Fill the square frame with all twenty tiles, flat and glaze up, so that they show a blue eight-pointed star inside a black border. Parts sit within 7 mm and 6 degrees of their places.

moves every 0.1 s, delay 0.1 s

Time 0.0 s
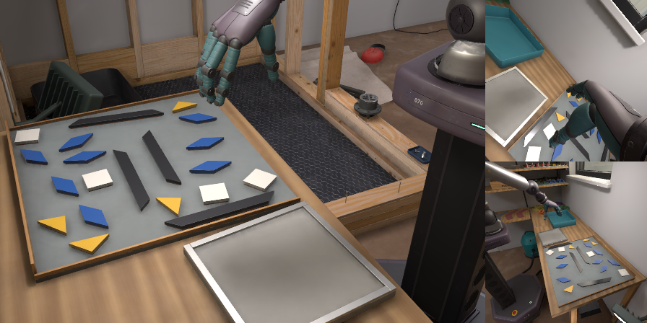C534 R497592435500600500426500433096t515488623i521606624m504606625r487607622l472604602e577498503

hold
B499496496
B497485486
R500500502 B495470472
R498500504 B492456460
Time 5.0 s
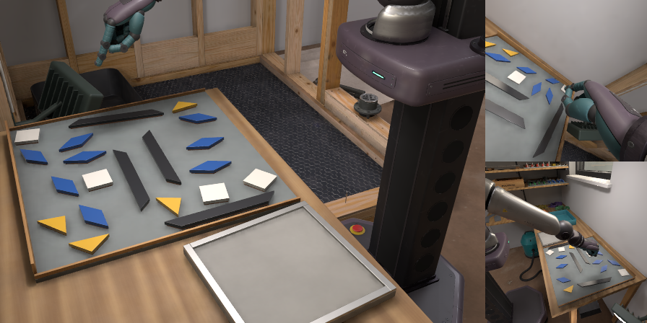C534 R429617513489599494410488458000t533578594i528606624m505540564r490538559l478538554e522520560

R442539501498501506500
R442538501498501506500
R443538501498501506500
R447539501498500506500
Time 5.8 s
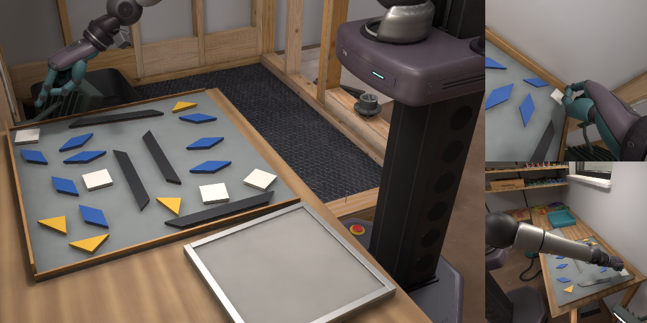C534 R395642513479597490412477459000t533578594i528606624m505540564r490538559l478538554e500557561

R482526501499501502500
R489519501
R494512501
R498506500500500501500
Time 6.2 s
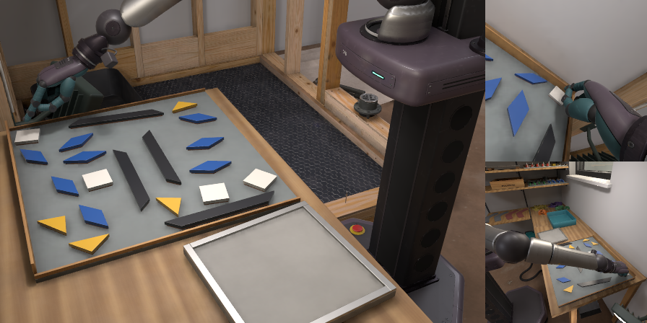C534 R389650513477597489412475460000t533578594i528606624m505540564r490538559l478538554e497567559

hold
hold
hold
hold
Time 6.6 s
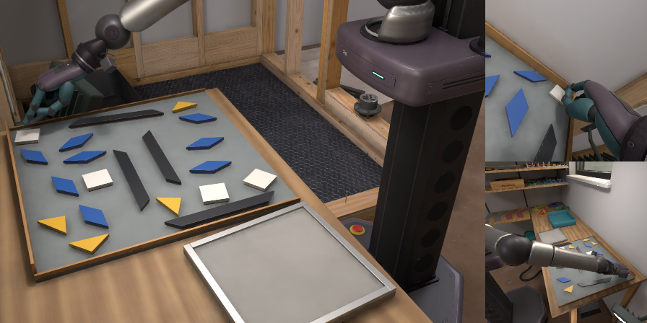C534 R389651513477597489412474460000t533578594i528606624m505540564r490538559l478538554e497568559

hold
R501498499
R502498499
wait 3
R501501500
R501504499
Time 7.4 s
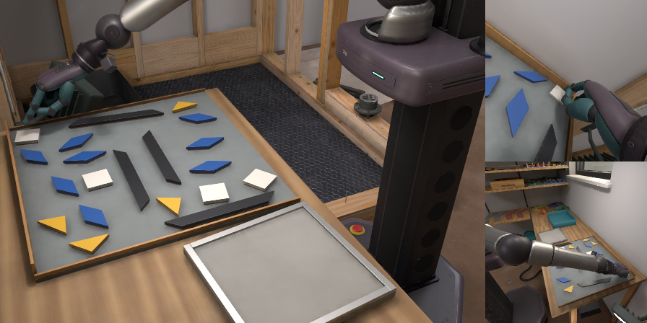C534 R389651513477597489412474460000t533578594i528606624m505540564r490538559l478538554e497567559

R501510499
R500514499
R500517499
R500517499
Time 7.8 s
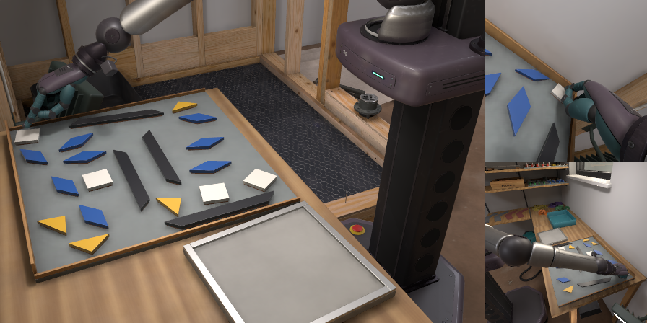C534 R389654513477597489412475460000t533578594i528606624m505540564r490538559l478538554e497569559

R501516498
R501512499
R502508500i500503498
R504507500i500503498
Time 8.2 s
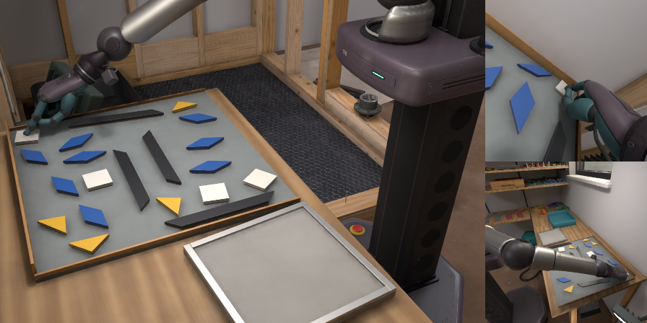C534 R389658512476596489412474460000t533578594i529607624m505540564r490538559l478538554e497573559

R507506501i500503498
R510505501i500502497
R512504502
R514503502i501499497
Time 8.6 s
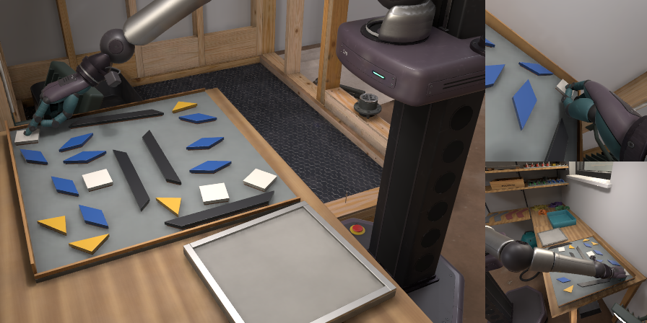C534 R390659513475596488413473460000t533578594i528613621m505540564r490538559l478538554e497574560

R514501503
R514500503i501497499
R511500502i501496500
R508499501i500496501
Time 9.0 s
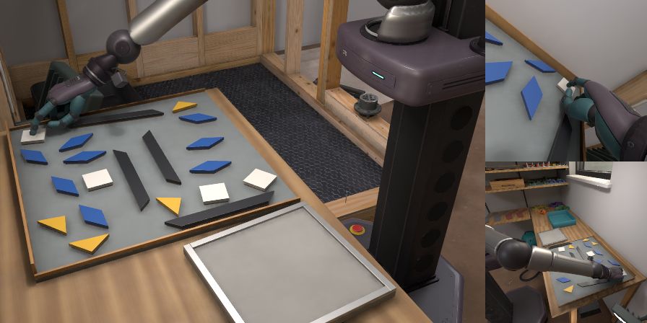C534 R394660513476597489412474460000t533578594i529614617m505540564r490538559l478538554e498570562

R506496500i500496502
R504492500i500495503
R502486500i500495503
R501481500i499495503
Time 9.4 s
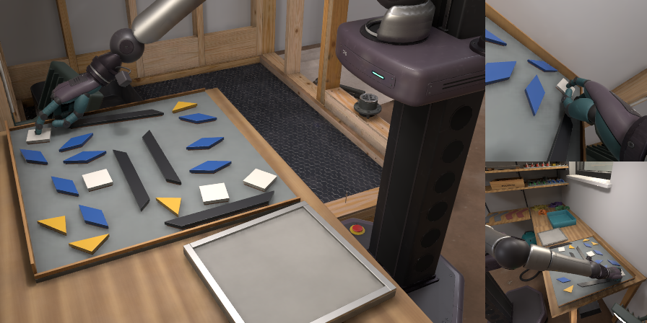C534 R395659514477597489412474460000t533578594i530612618m505540564r490538559l478538554e499568562

R501477500i499497503
R501477500
R501483500i500500501
Ri500503500
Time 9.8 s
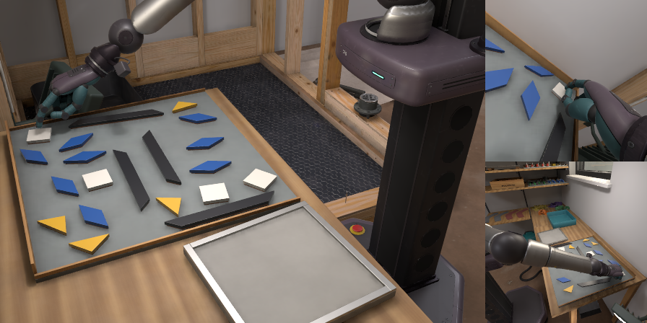C534 R395653514477597489412474460000t533578594i529607622m505540564r490538559l478538554e500562562

R501495499
hold
hold
hold
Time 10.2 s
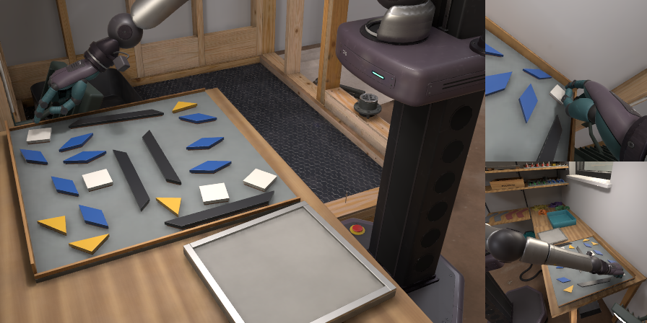C534 R395651514477597489412474460000t533578594i529610622m505540564r490538559l478538554e500561562

R501497500
R501494500
R501489499
R501485496
R503484488
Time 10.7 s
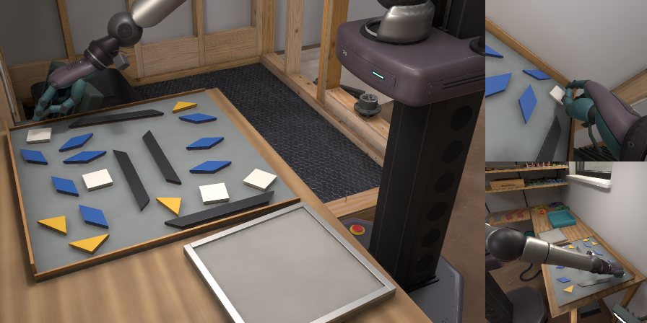C534 R395649514477597489412474460000t533578594i529610622m505540564r490538559l478538554e500559562

R504485477
R506490465
R506496457
R506504457
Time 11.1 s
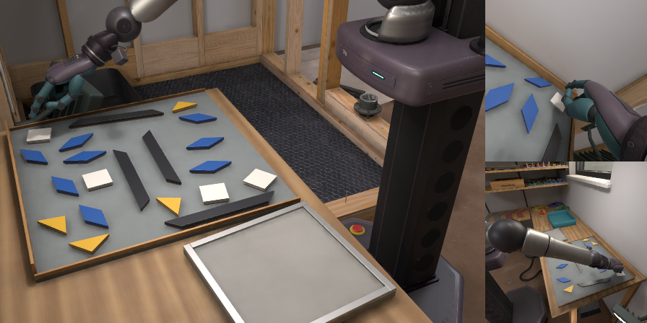C534 R396646508477597489412474460000t533578594i529610622m505540564r490538559l478538554e499554557

R506509461
R505512470500500501500
R504511478
R503510486
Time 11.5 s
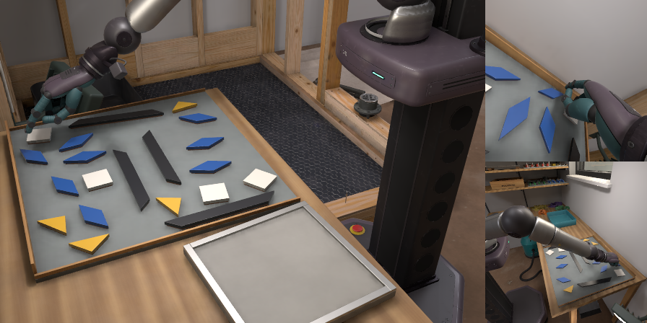C534 R398648495477597489412474460000t533578594i529610622m505540564r490538559l478538554e495550543

R503508492
hold
R501502499
hold
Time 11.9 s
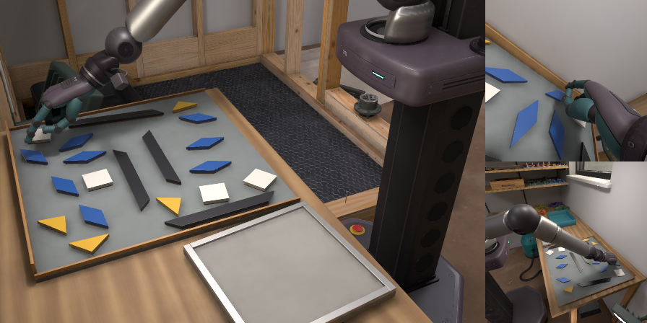C534 R398651492476597489412474460000t533578594i529610622m505540564r490538559l478538554e494551541

hold
hold
R501502500
R501505500
R501510500
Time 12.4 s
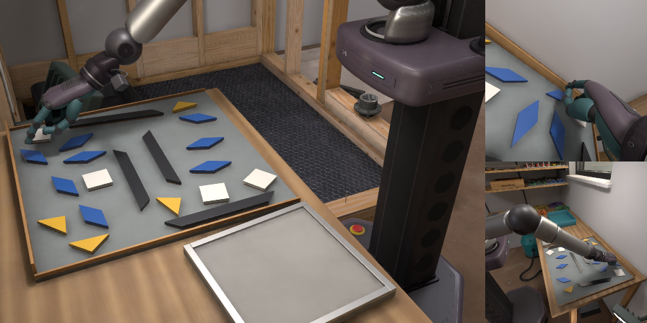C534 R398651492476597489412474460000t533578594i529610622m505540564r490538559l478538554e494551541

R501514500
R501518500
R501518501
R501516500
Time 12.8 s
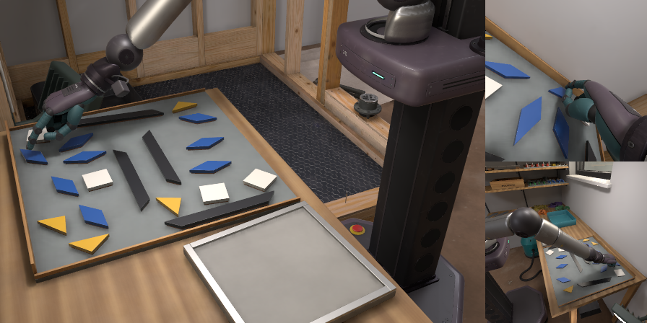C534 R398655492476597489412474460000t533578594i529610622m505540564r490538559l478538554e493554541

R501512501
R502507501
R503505503i500499500
R505504505
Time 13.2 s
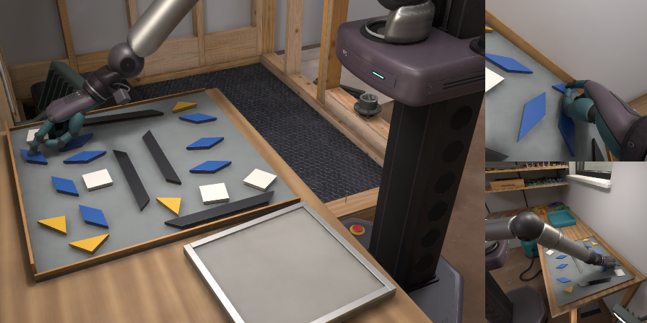C534 R398659492476596489413473460000t533578594i529612621m505540564r490538559l478538554e492557541

R506503507
R507502509
R507501510i499495502
R507501510i498494502
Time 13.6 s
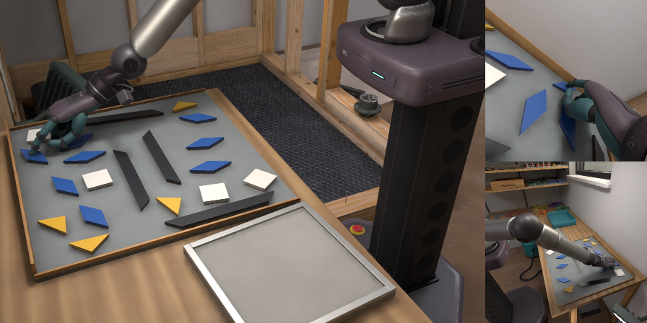C534 R400660494475596489413473460000t533578594i530615619m505540564r490538559l478538554e493557544

R506500508i498493502
R504498505i498492503
R503494503
R503489502
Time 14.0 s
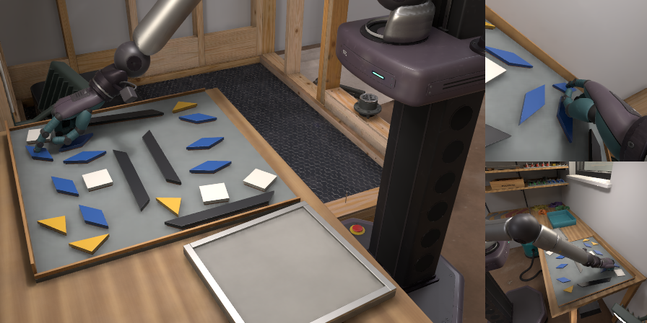C534 R401659496475596489413473460000t533578594i529613620m505540564r490538559l478538554e493557545

R502484501501500498500i499493502
R500477500503500494500
R499473499505500489500i500502500
R498470499507500485500i501505499
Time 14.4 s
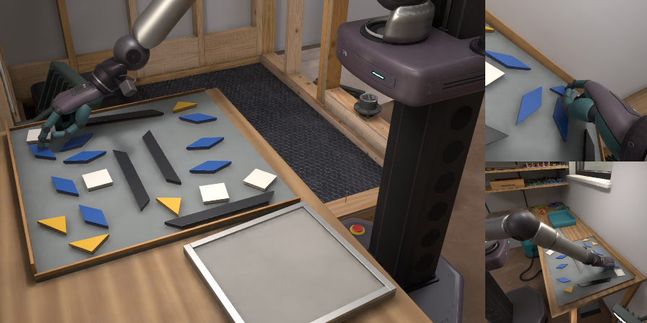C534 R401656497478597490412475459000t533578594i528605622m505540564r490538559l478538554e494553545

R498470499507500484500e501485487
R499473499507500485500e500490489
R500479499505500488500
R500486499504500492500
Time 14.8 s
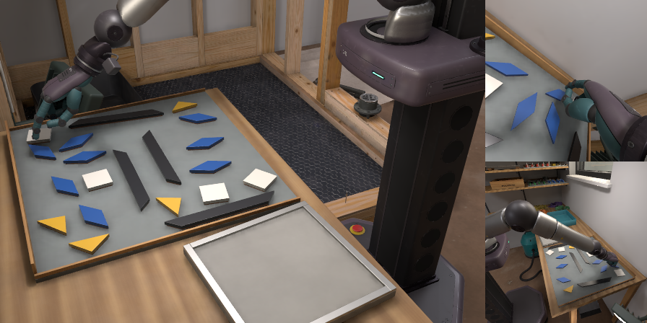C534 R401647496493600497410492458000t533578594i529610622m505540564r490538559l478538554e495547541

R501492500502500496500
hold
R501498500
hold
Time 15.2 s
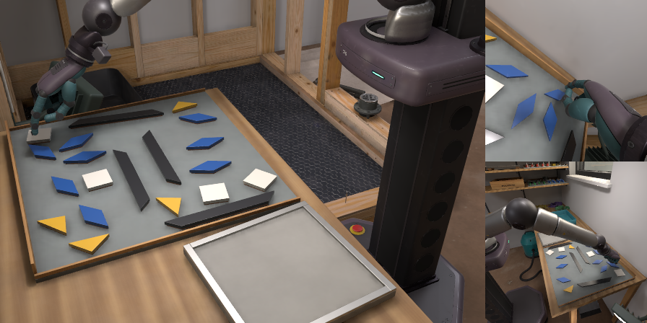C534 R401644496500600500409500458000t533578594i529610622m505540564r490538559l478538554e495546540

hold
Rt500498502i499500500
Rt499484516i496499501m500500502
Rt493453531i491498502m500501505r500500502l500500501
Rt486426528i489496502m501502507r500501503l501500502
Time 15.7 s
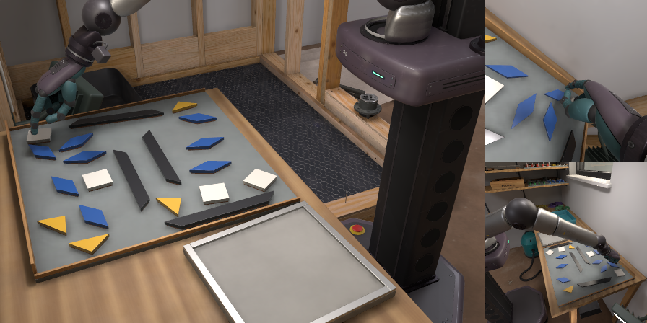C534 R401644496500600500409500458000t533571603i526610622m505540565r490538559l478538554e495546539

Rt486428514m501501506r500502506l501501504
Rt488451500i495497501m501502505
Rt494476496m500502504
Rl500500501
